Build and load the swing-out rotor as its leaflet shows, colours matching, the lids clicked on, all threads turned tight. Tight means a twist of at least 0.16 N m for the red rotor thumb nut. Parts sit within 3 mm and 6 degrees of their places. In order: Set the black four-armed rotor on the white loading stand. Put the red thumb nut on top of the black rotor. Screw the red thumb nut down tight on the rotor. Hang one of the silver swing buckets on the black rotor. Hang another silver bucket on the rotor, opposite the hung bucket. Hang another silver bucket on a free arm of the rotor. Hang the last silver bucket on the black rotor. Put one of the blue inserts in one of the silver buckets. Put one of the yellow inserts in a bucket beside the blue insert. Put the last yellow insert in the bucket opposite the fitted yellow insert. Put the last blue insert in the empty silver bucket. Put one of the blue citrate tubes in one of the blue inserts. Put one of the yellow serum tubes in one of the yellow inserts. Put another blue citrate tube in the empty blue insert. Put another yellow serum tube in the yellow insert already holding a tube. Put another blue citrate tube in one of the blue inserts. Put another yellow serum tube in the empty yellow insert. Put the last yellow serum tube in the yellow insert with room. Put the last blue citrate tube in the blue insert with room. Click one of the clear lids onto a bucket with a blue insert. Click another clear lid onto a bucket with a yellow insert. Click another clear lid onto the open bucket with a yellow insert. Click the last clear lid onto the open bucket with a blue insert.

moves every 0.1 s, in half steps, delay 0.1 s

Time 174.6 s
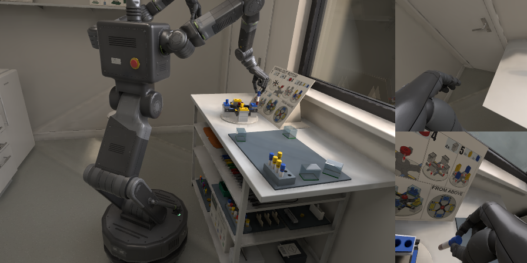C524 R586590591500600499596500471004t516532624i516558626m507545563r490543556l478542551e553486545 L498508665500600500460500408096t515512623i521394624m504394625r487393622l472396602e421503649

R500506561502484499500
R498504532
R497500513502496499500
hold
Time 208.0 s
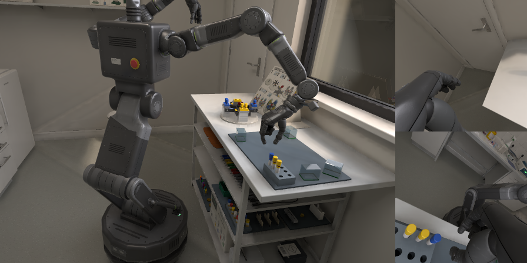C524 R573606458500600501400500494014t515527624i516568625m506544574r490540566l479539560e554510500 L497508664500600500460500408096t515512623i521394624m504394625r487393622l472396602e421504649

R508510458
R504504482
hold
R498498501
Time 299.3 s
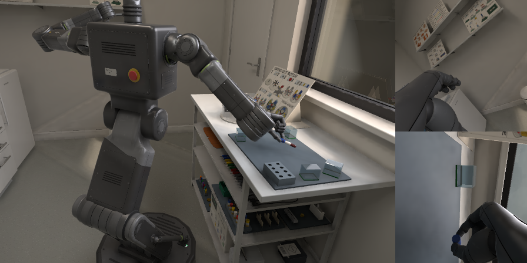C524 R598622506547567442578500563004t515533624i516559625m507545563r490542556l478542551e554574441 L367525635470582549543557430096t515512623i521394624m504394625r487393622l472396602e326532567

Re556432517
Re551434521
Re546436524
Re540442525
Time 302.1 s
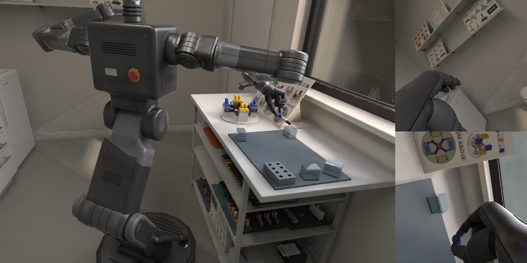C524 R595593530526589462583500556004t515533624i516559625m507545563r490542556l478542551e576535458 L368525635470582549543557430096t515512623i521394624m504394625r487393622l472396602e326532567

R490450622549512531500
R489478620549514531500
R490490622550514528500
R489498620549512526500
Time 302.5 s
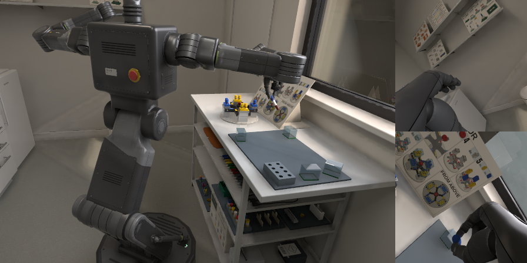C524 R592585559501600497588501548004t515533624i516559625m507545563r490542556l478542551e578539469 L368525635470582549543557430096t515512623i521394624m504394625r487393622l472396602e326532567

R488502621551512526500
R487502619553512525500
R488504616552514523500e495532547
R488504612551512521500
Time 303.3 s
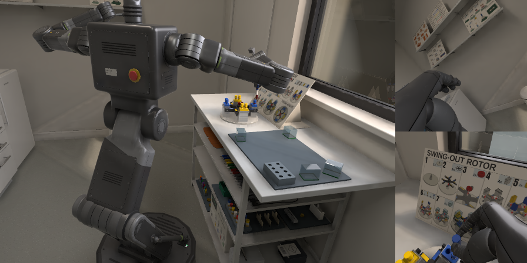C524 R587585602478580556594502535004t515533624i516559625m507545563r490542556l478542551e575552488 L368525635470582549543557430096t515512623i521394624m504394625r487393622l472396602e326532568

R498506514509502500500
R499518503
R500532500
R499538498
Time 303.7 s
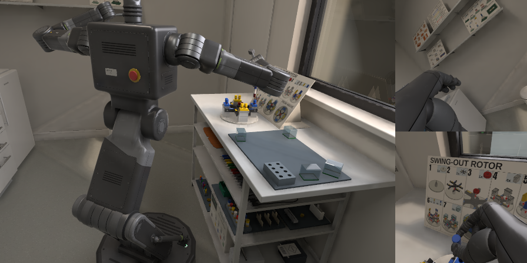C524 R586587605478576561594501534004t515533624i516559625m507545563r490542556l478542551e574555489 L368525635470582549543557430096t515512623i521394624m504394625r487393622l472396602e326532568

R502528499
R499516498
hold
hold
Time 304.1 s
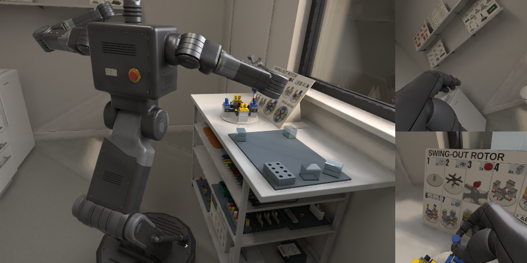C524 R586593605478576561594501534004t515533624i516559625m507545563r490542556l478542551e573557489 L368525635470582549543557430096t515512623i521394624m504394625r487393622l472396602e326532568

hold
Rt503515495i502487496r500501500
hold
R501498497
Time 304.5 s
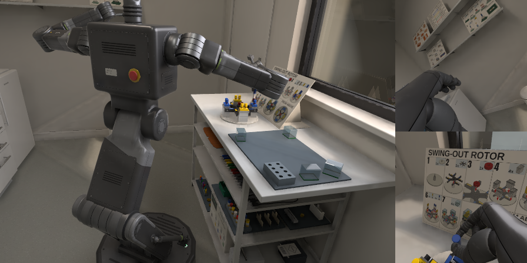C524 R586593605478576561594501534004t516534624i516560625m507545563r490543556l478542551e573557489 L368525635470582549543557430096t515512623i521394624m504394625r487393622l472396602e326532568

hold
R501496497t501513496
hold
hold
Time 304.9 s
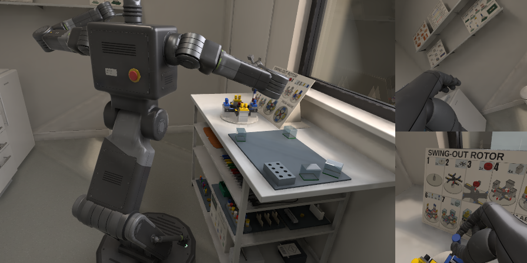C524 R586592605478576561594501534004t517534624i516560626m507545563r490543556l478542551e573557488 L368525635470582549543557430096t515512623i521394624m504394625r487393622l472396602e326532568

hold
R499500498498500501500
R500500500490500498500
R498500501482498496500
R498504501485498497500
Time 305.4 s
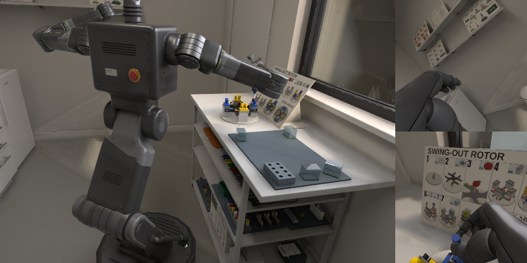C524 R586593605479580556594502534004t517534624i516560626m507545563r490543556l478542551e573556490 L368525635470582549543557430096t515512623i521394624m504394625r487393622l472396602e326532568

R500510500
R500514500
R500512500
R499510498e500498500
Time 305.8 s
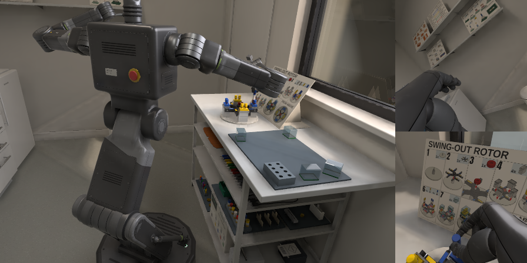C524 R586595605479582554594502534004t517534624i516560626m507545563r490543556l478542551e573556492 L368525635470582549543557430096t515512623i521394624m504394625r487393622l472396602e326532568

R501498497t499513496
hold
hold
hold
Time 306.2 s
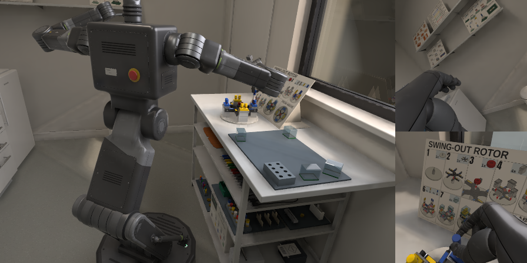C524 R586594605479582553594502534004t516534624i516560626m507545563r490543556l478542551e573555492 L368525635470582549543557430096t515512623i521394624m504394625r487393622l472396602e326532567

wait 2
R499498498
R499496498
R501492497
R502488499
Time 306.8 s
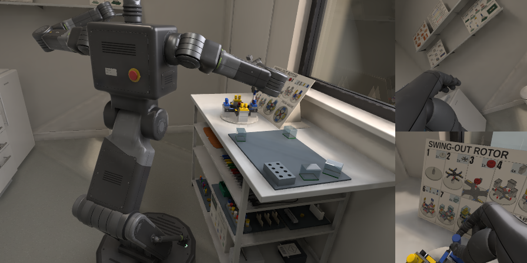C524 R586594605479582553594502534004t515534624i516560626m507545563r490543556l478542551e573555491 L368525635470582549543557430096t515512623i521394624m504394625r487393622l472396602e326532567

R500488500
R500490500
hold
hold
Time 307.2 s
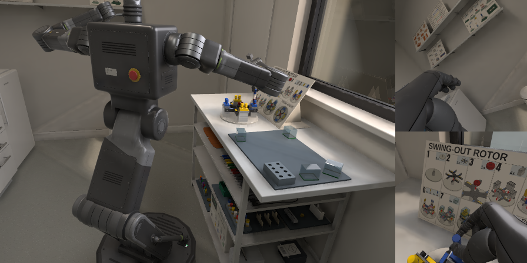C524 R586593605479582553594502534004t515534624i516560626m507545563r490543556l478542551e574555492 L368525635470582549543557430096t515512623i521394624m504394625r487393622l472396602e326532567

hold
R499498498502502499500
R499500498512504496500
R498504496518504495500
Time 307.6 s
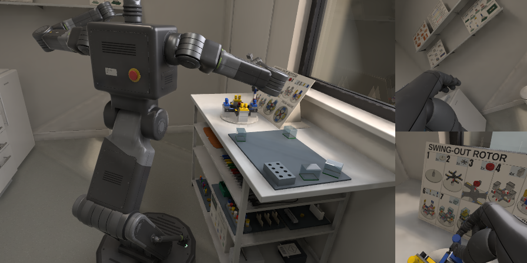C524 R586592605480581556594500533004t515534624i516560626m507545563r490543556l478542551e573555491 L368525635470582549543557430096t515512623i521394624m504394625r487393622l472396602e326532567

R498510496516502496500
R499508498
R501510497
R501512497
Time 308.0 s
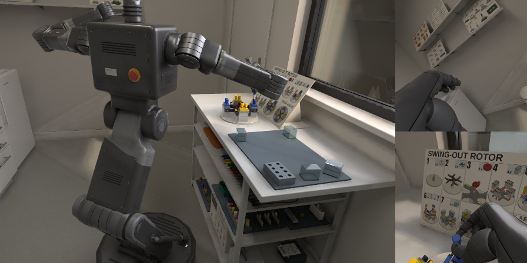C524 R586594605482577561595496532004t515534624i516560626m507545563r490543556l478542551e573558488 L368525635470582549543557430096t515512623i521394624m504394625r487393622l472396602e326532567

R500514500
R500512500
hold
R499502498
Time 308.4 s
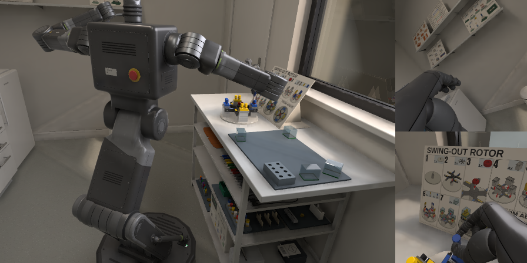C524 R586597605482577561595496532004t515534624i516560626m507545563r490543556l478542551e573559488 L368525635470582549543557430096t515512623i521394624m504394625r487393622l472396602e326532567

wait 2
R500502500
R500506500
R502512499
R501518497
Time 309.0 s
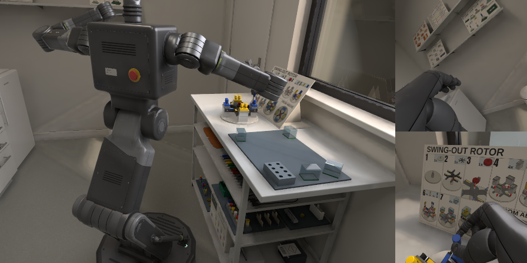C524 R586598605482577561595496532004t515534624i516560626m507545563r490543556l478542551e572559489 L368525635470582549543557430096t515512623i521394624m504394625r487393622l472396602e326532567

R501526497
R499530498
R500528500
R500522500
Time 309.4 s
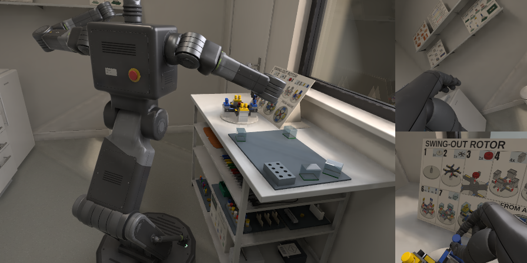C524 R586603605482577561595497532004t515534624i516560626m507545563r490543556l478542551e571562489 L368525635470582549543557430096t515512623i521394624m504394625r487393622l472396602e326532567

R502516499
R499508498
R499504498
hold
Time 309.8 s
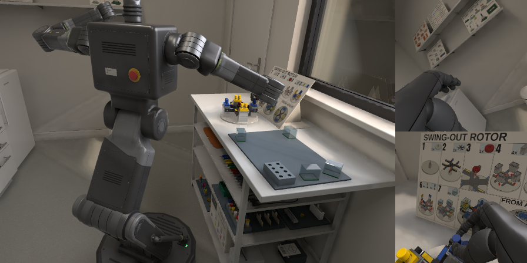C524 R586607605482577561595497532004t515534624i516560626m507545563r490543556l478542551e571563489 L368525635470582549543557430096t515512623i521394624m504394625r487393622l472396602e326532567

hold
hold
Rt501507498i501492498
R500500500t501500500i500499500
Rt500499500i500501500
